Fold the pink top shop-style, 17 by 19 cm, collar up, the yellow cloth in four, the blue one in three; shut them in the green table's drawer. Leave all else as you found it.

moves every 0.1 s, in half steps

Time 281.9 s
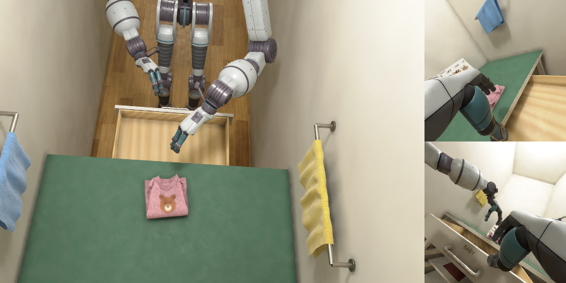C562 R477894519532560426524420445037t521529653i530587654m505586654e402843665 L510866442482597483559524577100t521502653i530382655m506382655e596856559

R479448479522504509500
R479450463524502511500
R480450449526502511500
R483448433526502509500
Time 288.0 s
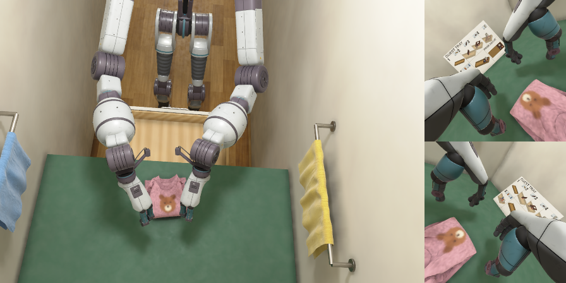C562 R471864367494600496550499413070t522513653i530603654m505603654e430828498 L518865373507600499524500597070t521488653i530397655m506397655e576830497

hold
hold
hold
hold
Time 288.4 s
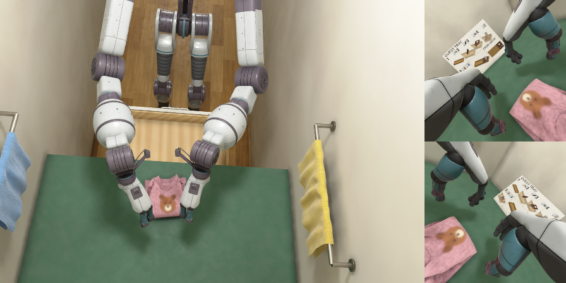C562 R471865366494600496550499413070t522513653i530603654m505603654e430828498 L518866372507600499524500597070t521488653i530397655m506397655e576830497

hold
hold
R510502498502500498500t500502500i500497500m500498500 L494506496502500504500t500498500i500502500m500503500
R520506499506502494500t500503500i500498500m500499500 L488510494504498508500i500501500m500501500
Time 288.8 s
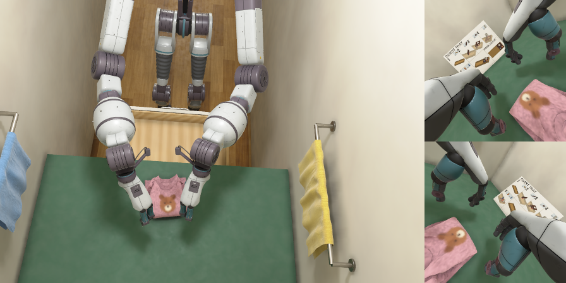C562 R471864367495600496550499413070t522513653i530603654m505602654e431828498 L517865373505600499524500597070t521488653i530397655m506398655e575830497

R526512503508502492500t500508500i500495500m500498500 L486516497506498508500t500492500i500505500m500503500
R526520507508502492500t500502500i500499500 L488522502506498510500t500498500i500502500m500501500
R526524507508502492500t500504500i500496500m500498500 L486526501506498512500t500496500i500503500m500503500
R526528505510502490500t500498500i500501500m500499500 L486530501508496512500t500502500i500499500m499500500
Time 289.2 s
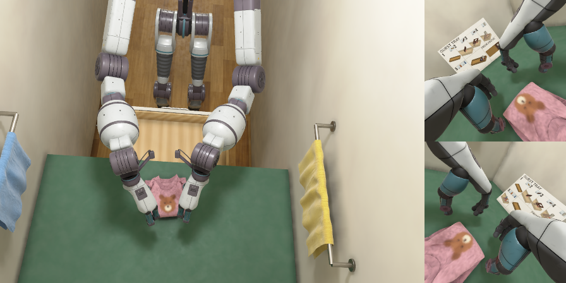C562 R477868368500600502548501412062t522518653i530600654m505601654e435828497 L515869373499600503523498597063t522483653i530400655m506400655e573831497

R524532503512502488500 L486534499509496514500
R520536503512502488500 L488538500507498514500m500499500
R516538505510502490500 L490538500506498510500
R514538505508502492500 L490538502504498506500
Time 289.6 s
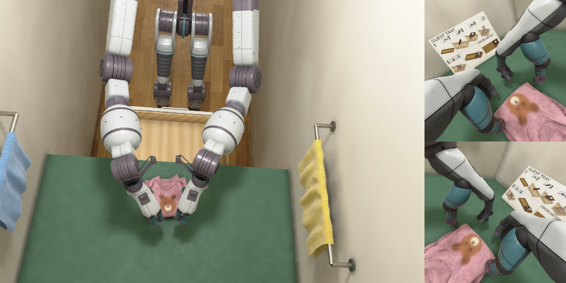C562 R482876370509599512547506412063t522516653i530600654m505600654e439827495 L511877373488599509521494598064t521484653i530400655m506400655e569832498

R508536504 L492536504
R504538504 L494534502500500502500
R502538504 L496532502
R502534500 L498528500
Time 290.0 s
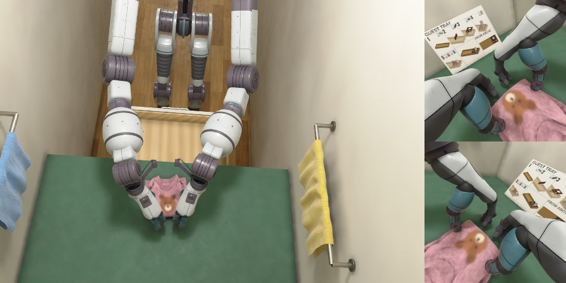C562 R484884371511599513547507412064t522516653i530600654m505600654e441828495 L509885374486599510521493598064t521484653i530400655m506400655e567833499

R502528498 L500526500
R500526500 L500522500
R500514500 L500514500
hold
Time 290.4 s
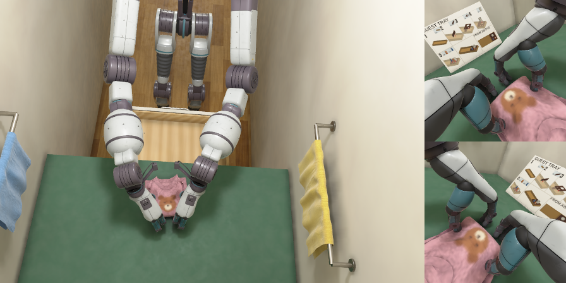C562 R484889371511599513547507412064t522516653i530600654m505600654e442828495 L510889374486599510521493598064t522484653i530400655m506400655e566834499

hold
hold
hold
R500502500
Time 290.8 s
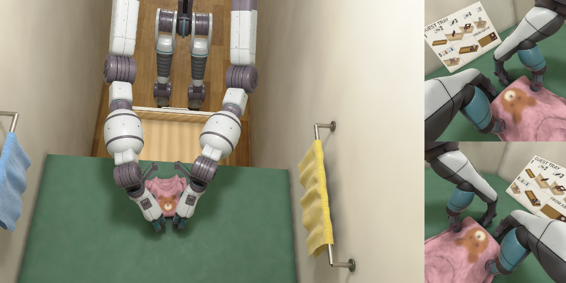C562 R484889371511599513547507412064t522516653i530600654m505600654e442828495 L510889374486599510521493598064t522484653i530400655m506400655e566834499

R500504500t499499499 L500502500t499500500
L500502502
R500502500
hold
hold
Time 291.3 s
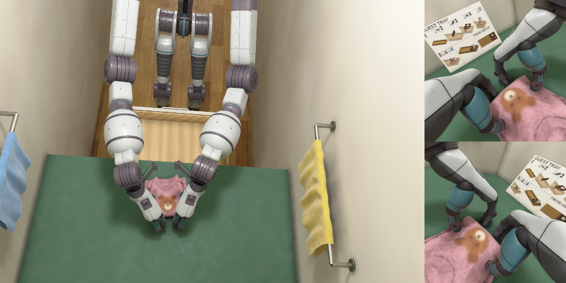C562 R484890371511599513547507412064t521515653i530600654m505600654e442828495 L510890374486599510521493598064t521484653i530400655m506400655e566834499

Rt500500501 L500502500
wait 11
Lt500500499
hold
hold
hold
Lt500501501
hold
hold
hold
hold
hold
hold
hold
Rt500500499
hold
hold
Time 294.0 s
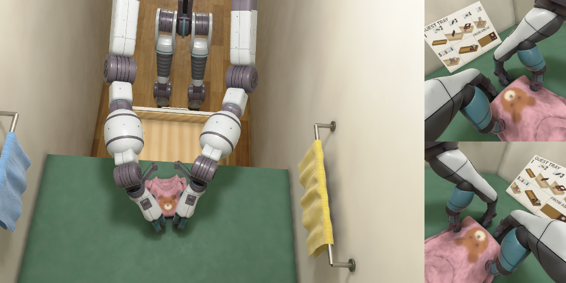C562 R484890371510599513547507412064t521516652i530600654m505600654e442828495 L509890374486599510521493598064t521485653i530400655m506400655e566834499

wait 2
Lt500499500
Rt500500501
hold
Rt500502501i500498500m500499500 Lt500499500i500501500m500502500
R500500502502500502500t500505500i500495500m500495500 L500500500502500500500t500495500i500505500m500505500
R500500502506500502500 L500500502506500498500m500505500
R500500502506500502500t500504500i500495500m500495500 L500500502508500498500t500495500i500505500m500505500
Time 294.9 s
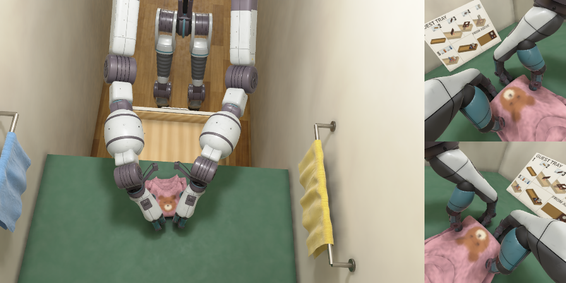C562 R484890371510598515547509412057t522519653i530596654m505596654e443827495 L510890374487598512521491597057t522481653i530403655m506404655e566833499

R500502502506500502500t500504500i500495500m500495500 L498500500506500498500t500496500i500506500m500505500
R498504504504500502500t500504500m500495500 L500502502504500498500t500496500i500506500m500505500
R498500502504500502500t500504500i500496500m500495500 Lt500496500i500506500m500505500
R498500504t500504500i500496500m500495500 L502500504502500500500t500496500i500506500m500505500
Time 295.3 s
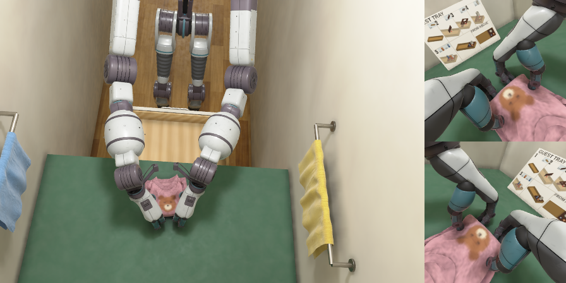C562 R483890372508598519546513412048t522523653i530591654m505590654e443825493 L509890375488598515521488597046t522476653i530410655m506410655e565832497

R500500502502500502500t500504500i500496500m500495500 L500500504504500500500t500496500i500506500m500505500
R500502502502500502500t500504500i500496500m500495500 Lt499495500i500506500m500506500
R500500502504500502500t500505500i500496500m500495500 L500502502504500498500t499495500i500506500m500505500
Rt500505500i500496500m500495500 L502500504504500498500t500495500i500507500m500506500
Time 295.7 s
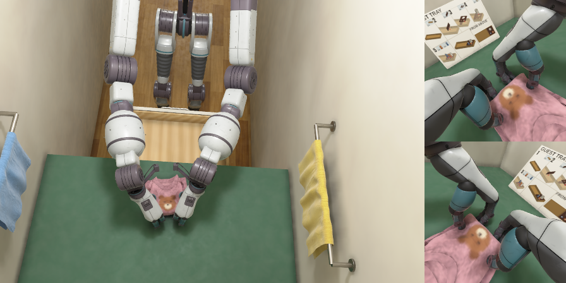C562 R483890373506598521546516413037t522528653i530586654m506583654e444825493 L509890376488598518521484597033t521471654i530418655m506417655e565832497

R500500502504500502500t500505500i500496500m500495500 L500500504504500498500t500495500i500507500m500506500
R500502504504500502500t500505500i500496500m500495500 L500502502504500498500t500494500i500507500m500506500
R500500504504500502500t500505500i500496500m500495500 L500500502504500500500t500494500i500508500m500506500
R498502504504500502500t500506500i500495500m500495500 L500500502504500500500t500494499i500508499m500506499
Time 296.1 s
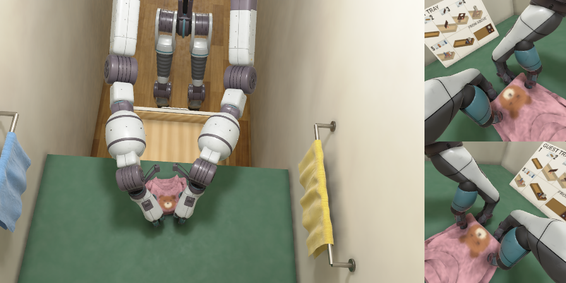C562 R483890373505597524546519413027t522533654i530582655m506578654e444824492 L509890377489597521521482596020t522466654i530425656m506424655e564831496

R498500502504500502500t500506500i500495500m500495500 L500500504504500498500t500493500i500509499m500506500
R498500502t499506500i500495500m500495500 L500498504504500498500i500509499m500506500
R498500504t499506500i500494500m500495500 Lt500494500i500508499m500505500
Rt500507500i500494500m500494500 Lt500492499i500503499m500506499
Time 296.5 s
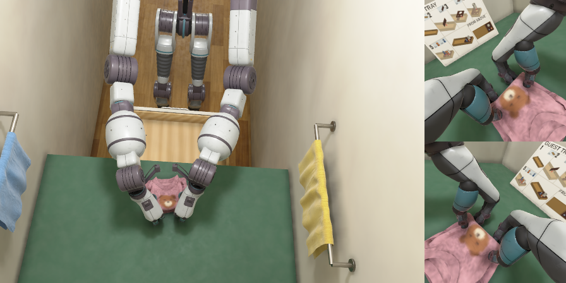C562 R483890374504597525546520413016t521538654i530577655m505573655e444823492 L509889377489597523520479596011t522462654i530431656m506431655e564830495

Rt500507499i500493499m500494499 Lt500496499m500506500
Rt500508499i500493499m500494499 Lm500506500
Rt500508499i500493499m500494499 Lm500506499
Rt500503499m500494500 Lt500491498i500506498m500503498
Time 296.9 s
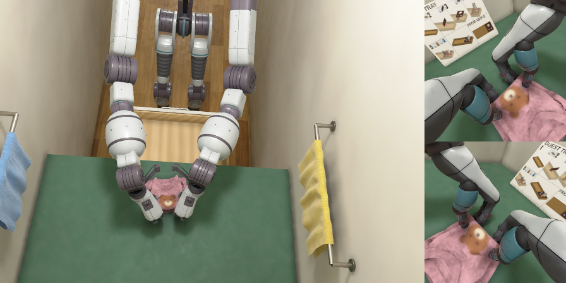C562 R483890374504597525546520413008t522541654i530573655m505567655e444823492 L509889377489597523520479596009t522462654i530430656m506435656e563830495

Ri500499500m500494500 Lt501481495i499512496m500505497
R500502500i500499499m501493499 Lt502472491i499518493m501507495
Rt500514496i500492497m501497497 Lt503470489i499520492m501509495
Rt501524493i500485495m501495496
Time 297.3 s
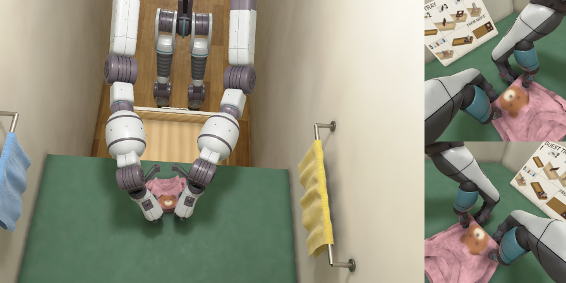C562 R483890374504597525546520413007t522541654i530572655m506565655e444823492 L509890377489597523520479596005t521459653i530432655m506434655e563830495

Rt502532489i499481493m501493495 Lt503472490
hold
hold
L502502500
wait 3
R498494500 L500494500498500500500
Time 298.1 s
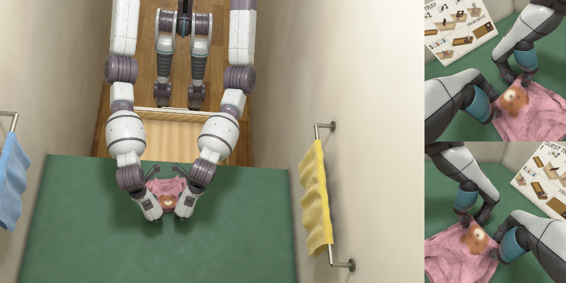C562 R483889374504597525546520413005t521543654i529571655m506566655e444823492 L509889377489597523520479596005t521459654i530432655m506434655e564830495

R498486502498500500500 L500484502
R498480502 L502478504498500500500
R500476504496500500500 L502476504496500500500
R500472504 L502476504496500500500
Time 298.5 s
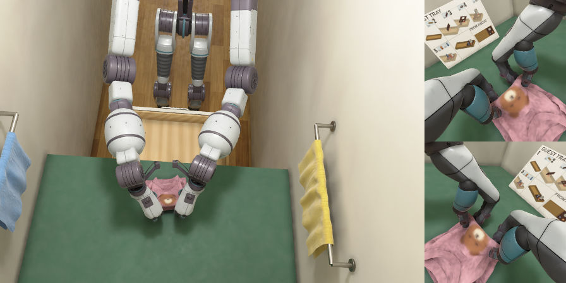C562 R483886375504597523546519413004t521544654i529571655m506566655e442825493 L509885378489597521520482596005t521458654i530432655m506434655e565831496

R498472506496500500500 L500474506
R498468506496500498500 L500470508496500500500t503472490
R498468510496500498500 L500468510
R497464516496500500500 L497464516496500500500m501510495
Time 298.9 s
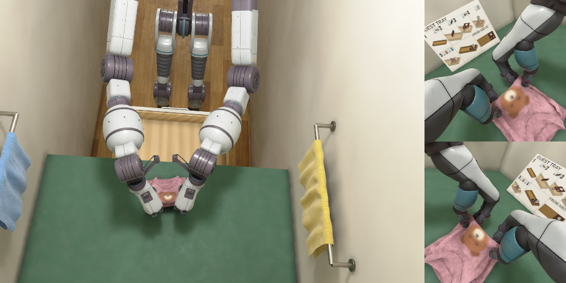C562 R482878377505598520546515412004t521544654i529571655m506566655e439828496 L509878380490598518520484597005t521458654i530432655m506434655e568832498

R497458520494500500500 L497458520494500500500
R497456524494500498500 L499458524494500498500e527508513
R495454526494500498500e461514520 L499458528494500498500m500510495e536502509
R495454528494500498500e447506518 L497456530494500500500e534504509
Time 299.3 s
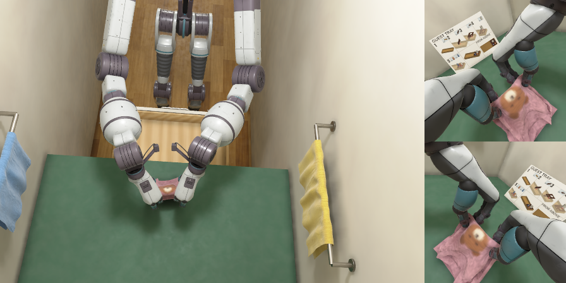C562 R482870381505599515546511412004t521544654i529571655m506566655e433832501 L509870384491599513520489597005t521458654i530432655m506434655e573834501

R495456532494500498500e455508518 L495456532494500500500
R495458534496500498500 L495458534496500500500
R495456536496500500500 L497456534496500500500
R497458536496500500500 L497460536496500500500
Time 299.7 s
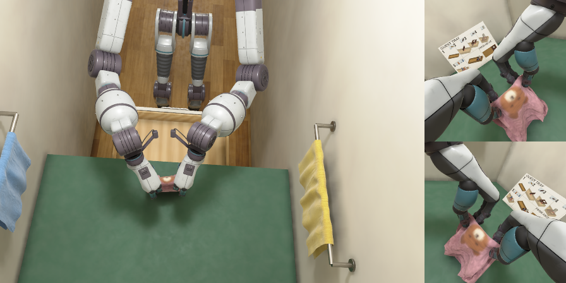C562 R481860388506599511546507411004t521544654i529571655m506566655e425835505 L507860391491599508520493598005t521458654i530432655m506434655e578836504

R495462536496500498500 L497464536496500500500
R495464534496498498500 L497464534496500500500
R495466532 L497466532496502500500
R495470530498500500500m500490495 L497472530
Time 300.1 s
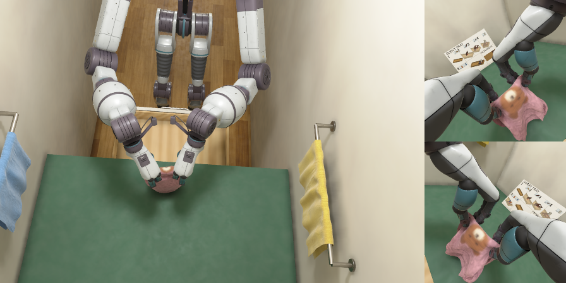C562 R480852396506600507546503411004t521544654i529571655m506566655e421838510 L506851399491600504520498598005t521458653i530431655m506434655e581838507

R495474528498500500500 L497478528500500500500
R497476524 L497478524t503472490
R497478522498500498500 L497480522498500498500
R497482520 L499484520
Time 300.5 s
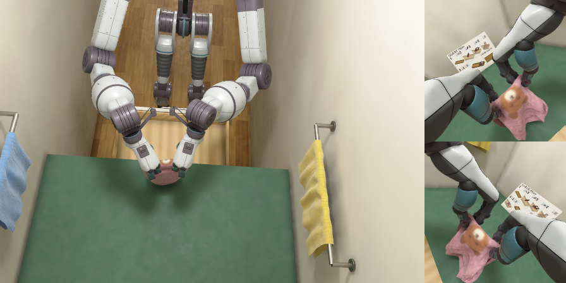C562 R479847401507600505546501411004t521544654i529571655m505566655e418839513 L506847404492600503520499598005t521458653i530431655m506434655e582839508

R497486520500500500500 L499486518
R497486516 L499486516500500500500
R497486514500500500500 L499488514
L500494508
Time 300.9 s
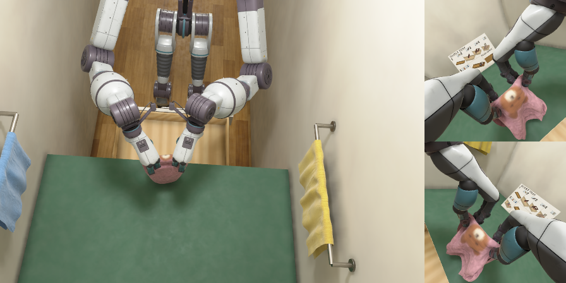C562 R479845404507600505546501411004t521544654i529571655m505566655e416840515 L505844408492600503520499598005t521458653i530431655m506434655e583840509

L500498502500500500500
hold
hold
hold
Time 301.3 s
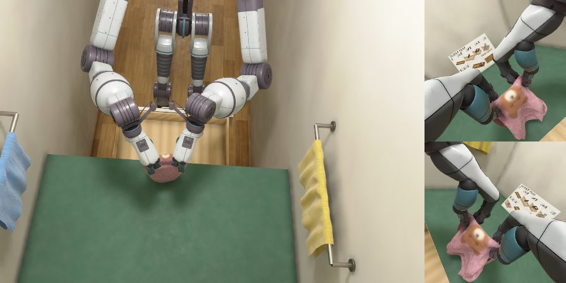C562 R479845404507600505546501411004t521544654i529571655m505566655e416840515 L505844408492600503520499598005t521458653i530431655m506434655e583840509

hold
hold
hold
hold
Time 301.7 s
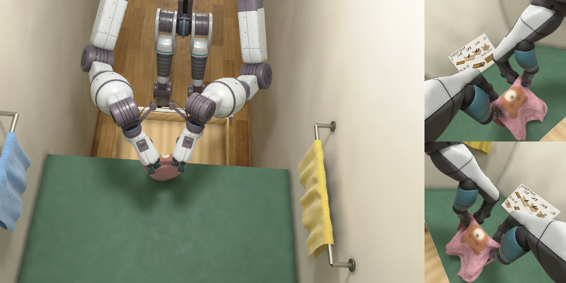C562 R479845404507600505546501411004t521544654i529571655m505566655e416840515 L505844408492600503520499598005t521458653i530431655m506434655e583840509

hold
hold
hold
hold
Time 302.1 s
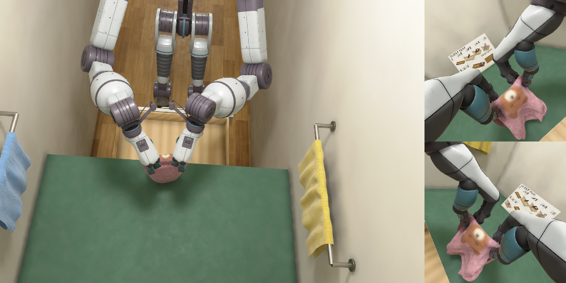C562 R479845404507600505546501411004t521544654i529571655m505566655e416840515 L505844408492600503520499598005t521458653i530431655m506434655e583840509

hold
hold
hold
hold
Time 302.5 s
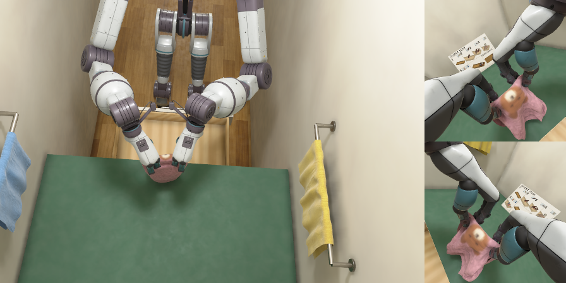C562 R479845404507600505546501411004t521544654i529571655m505566655e416840515 L505844408492600503520499598005t521458653i530431655m506434655e583840509

hold
hold
hold
hold
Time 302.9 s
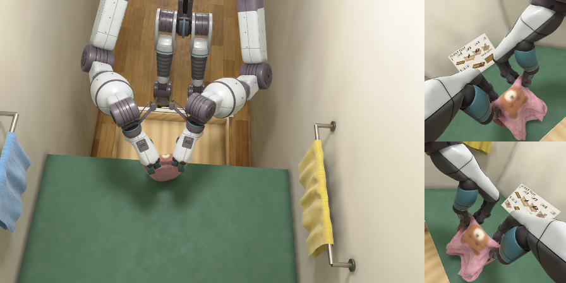C562 R479845404507600505546501411004t521544654i529571655m505566655e416840515 L505844408492600503520499598005t521458653i530431655m506434655e583840509

hold
hold
hold
hold
